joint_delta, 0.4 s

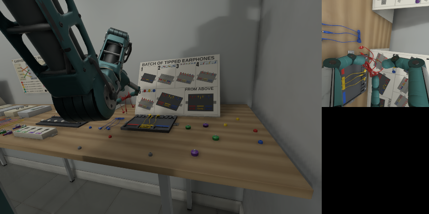R joints -73 17 110 26 -113 39, 180 478 131, 19 69 -70, 74 37 57, 46, tips 0 -35 141, 22 13 134, -29 17 138. Torso joints 685. Base. Camera 195 -172 255, 20 93 -30, 97 -24 -10

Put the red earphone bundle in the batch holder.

R577607356661495786485t500505499i500500500m506497498 B500500500
